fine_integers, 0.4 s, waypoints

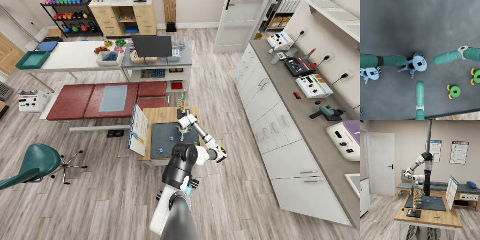R 129 -507 854, 0 -2 -100, -95 31 -1, 47, tips 0 -30 167, 26 15 168, -25 14 168. Base. Head -69 61. Camera -7 -72 2030, 17 -44 -88, -94 -35 0
12876,-50731,85439,18457,-25339,232,4666,0,-2995,16704,2610,1470,16769,-2547,1446,16761,0,0,0,-12083,10722

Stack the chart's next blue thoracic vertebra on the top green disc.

12937,-48928,83273,17704,-25933,-41,4680,0,-2914,16694,2620,1468,16760,-2482,1427,16751,12,2,1,-12089,10721
